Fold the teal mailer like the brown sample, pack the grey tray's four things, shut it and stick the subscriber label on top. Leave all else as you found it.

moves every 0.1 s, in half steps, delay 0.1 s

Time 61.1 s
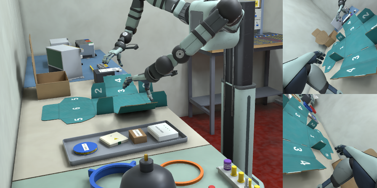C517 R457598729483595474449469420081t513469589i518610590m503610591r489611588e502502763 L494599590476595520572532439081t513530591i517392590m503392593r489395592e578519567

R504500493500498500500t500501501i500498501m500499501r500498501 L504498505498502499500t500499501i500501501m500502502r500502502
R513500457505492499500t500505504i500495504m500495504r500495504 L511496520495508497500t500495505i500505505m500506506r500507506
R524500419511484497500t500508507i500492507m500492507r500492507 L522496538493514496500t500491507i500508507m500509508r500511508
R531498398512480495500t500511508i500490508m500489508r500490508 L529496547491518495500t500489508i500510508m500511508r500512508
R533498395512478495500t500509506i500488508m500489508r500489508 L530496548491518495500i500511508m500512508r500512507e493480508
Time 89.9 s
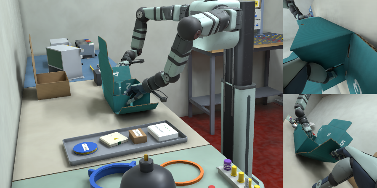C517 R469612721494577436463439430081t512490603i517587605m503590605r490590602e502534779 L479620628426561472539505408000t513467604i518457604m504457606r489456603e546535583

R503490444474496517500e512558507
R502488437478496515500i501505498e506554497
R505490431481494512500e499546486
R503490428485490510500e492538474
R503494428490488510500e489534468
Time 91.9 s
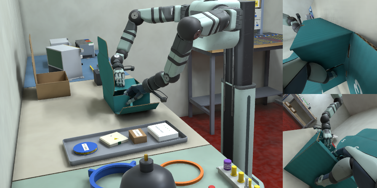C517 R470617683506589454512454412069t513502606i518585606m503584605r489583603e492534753 L479620628426561472539505408000t513467604i518457605m504457606r489457603e546535583

R503508499520494502500t500503500
R504508500520496502500t500503500i500499500r500499500
R504506500519496504500t500503500i500498501r500499500
R502504501514496504500m500497500
R501504503512496503500t500502499i500498500r500499500
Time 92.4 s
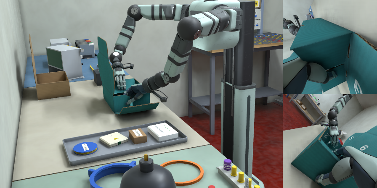C517 R470619684505595469516468407065t513506606i518584606m503583605r489582602e492528747 L479620627426561472539505408000t513467604i518457605m504457606r489456603e546535583

R502504504511494502500m500497500
R502502504511494502500t500502499i500499500m500497500
R502502504511496502500t500504499i500497500m500495500r500499500
R502502504509496501500t500504500i500496500m500494500
R501502505508496502500t500504500i500495500m501493500
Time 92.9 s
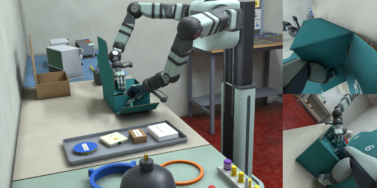C517 R470620685505597478521477405058t513510604i517580606m503580605r489581602e492525744 L479620627426561472539505408000t513467604i518457605m504457606r489456603e546535583

R500502504508496502500t500504500i500496500m501493500r500499500
R501502505506496501500i500496500m501493500
R500500507506498501500t500503500i500496500m500494500r500499500
Rt500503500i500496500m500494500r500499500
Rt500503500m500494500r500499500
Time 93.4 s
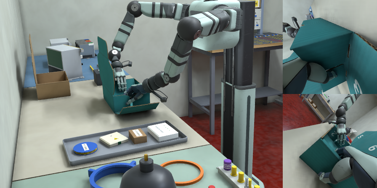C517 R470620687504598483523482404049t513515604i517576606m503576605r490580602e492523742 L479620627426561472539505408000t513467604i518457605m504457606r489456603e546535583

R500502500510500503500t500503500i500496500m500494500r500499500
R500502500519500504500m500494500r500499500
R502502501522500506500t500503500i500497500m500494500r500499500
R502504501524500507500t500503499i500497500m500494500r500499500
R501504498524500507500t500503499i500497500m500494500r500499500
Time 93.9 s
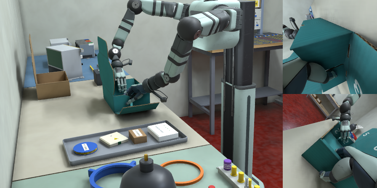C517 R470621687500600497524497403040t513519604i517572606m503571605r490579602e493517735 L479620627426561472539505408000t513467604i518457605m504457606r489456603e546535583

R503506499523500504500t500503500i500497500m500495500r500499500
R502510501514500504500t500502500i500497500m500495500r500499500
R502510501t500503500i500497500r500499500
R501508503492500498500t500503499i500497499m500495499r500499500
R500502504484500495500t500504499i500497499r500499500
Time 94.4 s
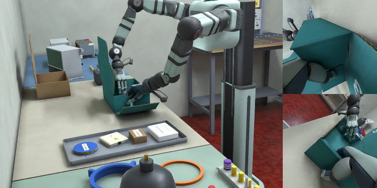C517 R470623687498600506524506403032t513523604i517567605m503566605r490578602e493516731 L479620627426561472539505408000t513467604i518457605m504457606r489456603e546535583

R500500504486500496500t500505499i500496499m500495499r500498500
Rt500505499
Rt500505499i500496500m500494499r500498500
Rt500505499i500495500m500493499r500498500
Rt500505499i500494500m500493499r500498500
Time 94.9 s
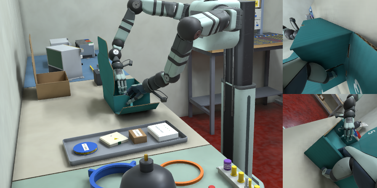C517 R470623688500600500524500403025t513527603i517565605m503565605r490576602e493518734 L479620627426561472539505408000t513467604i518457605m504457606r489456603e546535583

Rt501507498m500493499r500498500
Rt501506498m500494499
R495498497500498500500t500502500i500499500m500498500r500501500
R492496493500496500500t500499501i500497500r500498500
R493498496500496500500t501512496i500489498m500494498r500495500
R496500500t503526488i500481495m500489497r500491500
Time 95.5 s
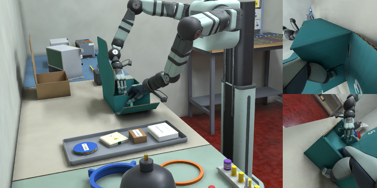C517 R469623687500600500526500403025t513527603i518564605m503565606r490573602e492519734 L479620627426561472539505408000t513467604i518457605m504457606r489457603e546535583

R497502501t503530484i499479494m500489496r500489500
Rm500488497r500489500
Rt503527485r500491500
Rt504526486i500483495m501491498
Ri500485495m501493498r500496500
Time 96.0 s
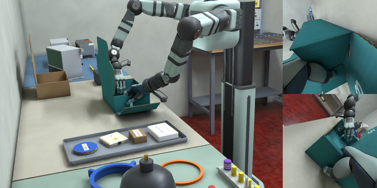C517 R468623688500600500526500403008t513535601i517555604m503557603r490559602e492520734 L479620628426561472539505408000t513467604i518457605m504457606r489457602e546535583

Rt504525487i500486496m501494499r500496500
Rt504525486m500495499r500496500
Rt504526485m500495499
Rt503520490i500490497m500496499
Rt501507497i500496499m500499500r500499500
Rt500499500i500500499m500501500r500501500
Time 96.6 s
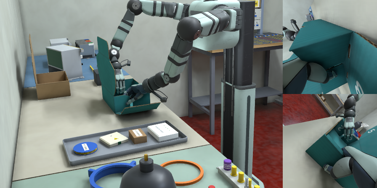C517 R468623688500600500526500403005t513536602i518552604m504554604r490555602e492520734 L479620628426561472539505408000t513467604i518456605m504457606r489457602e546535583

Ri500501500
Rt500500499m500502499r500502500
Rt500501499i500501500m500502500r500502500
Rt500499499i500503500m500503500r500504500
Rt500493501i500506501m500505501r500505500
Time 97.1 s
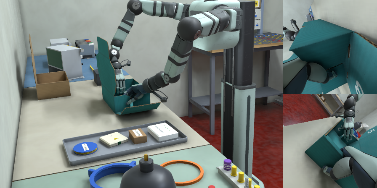C517 R468623687500600500526500404011t513532602i518554604m504556603r490557603e492520734 L479620628426561472539505408000t513467604i518456605m504457606r489457602e546535583

Rt500487501i500507501m500505501
Rt500486502r500502500
Rt500491502i500502501m500501501
Rt500497501
hold
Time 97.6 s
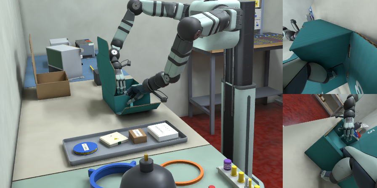C517 R468623687500600500526500404031t513518604i518561606m504561605r490561603e492520734 L479620628426561472539505408000t513467604i518456605m504457606r489457602e546535583

R499498497500498500500
R498498496500496500500
R496500495
R496500495500496500500
R498500496
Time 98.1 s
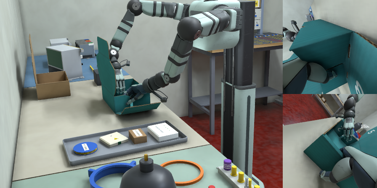C517 R467623686500600500529499404030t513518604i518560606m504561605r490561603e492521733 L479620628426561472539505408000t513467604i518456605m504457606r489457602e546535583

hold
R501498498
Rt500501500i500497499m500499500r500497500
Rt500505500i500494499m500495500r500494500
Ri500494500
Rm500495500r500494500
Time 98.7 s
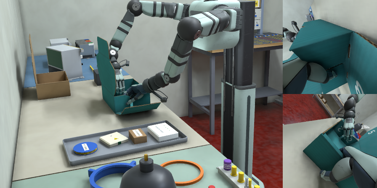C517 R467623686500600500529499404024t513521604i518557605m504558605r490558603e492521733 L479620628426561472539505408000t513467604i518456605m504457606r489457602e546535583

Rt500504500i500496500m500495500r500494500
Ri500495500m500495500r500494500
Rt500503500i500495500m500495500r500494499
Rt500504500i500495500m500495500r500494499
Rt500504500i500495500m500495500r500494500
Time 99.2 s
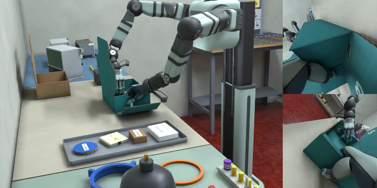C517 R467623686500600499529499404013t513525604i518550606m504551605r490550602e492521733 L479620628426561472539505408000t513467604i518456605m504457606r489457602e546535583

Rt500504500i500494500m500495500r500499500
Ri500494500m500495500
Rt500506498i500496498m500498499r500497499
Rt502520492i499489494m500495497r500496498
Rt504532483i498482489m500491494r501495498
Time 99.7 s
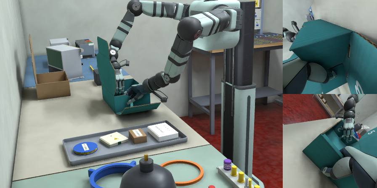C517 R467623686500600499529499404005t513529604i518546606m504547605r489547603e492521733 L479620628426561472539505408000t513467604i518456605m504457606r489457602e546535583

Rt505534481i498480489m500490494r501494497
Rt505534481i498479489m501489494
hold
Rr501495498
hold
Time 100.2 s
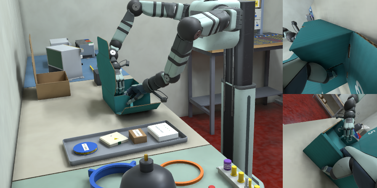C517 R467623686500600499530499404003t513530604i518546605m505547605r490547602e492521733 L479620628426561472539505408000t513467604i518456605m504457606r489457602e546535583

hold
hold
hold
R501500503
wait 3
R501510503t504528486i498482492m499491496
R501522503t503525488i498484493m499492496r500496498
R501532503t503522490i498486494m499493497
R501542503t502521491i498487494m500494497r500498499
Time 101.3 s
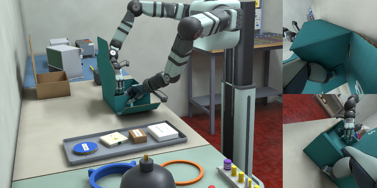C517 R467624686500600499530499405003t513530604i519545605m503546605r490547602e492523733 L479620627426561472539505408000t513467604i518456605m504457606r489457602e545535583

R501540503503502499500t502520492i498488495m501495498
Rt501515495i501491497m501496499r500499500
Rt500506499i499498499m500499500
Rt499500500i499501500m499500500r500501500
Rm499501500
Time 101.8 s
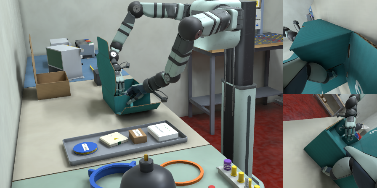C517 R467626686499600499529499404005t514528604i518545605m503546605r490547602e492524732 L479620627426561472539505408000t513467604i518456605m504457606r489457602e545535583

Rt500501499i499502500m500502500r500502500
Rt500501499r500502500
Rt500499499i499504500m500504500r500504500
Rt500496499i500508500m500506500r500506500
Rt499496500i501507500
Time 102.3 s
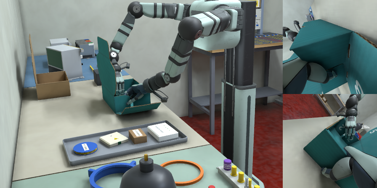C517 R467626685498600499529499404013t513525604i516550605m503550605r490551602e492524732 L479620627426561472539505408000t513467604i518456605m504457606r489457602e545535583

hold
Rt500500501i501502500m501502500
hold
Rt500502500
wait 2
R502518508 L505510499
R502512508 L505506499496502507500t501485494i499507497m500506497r501503499
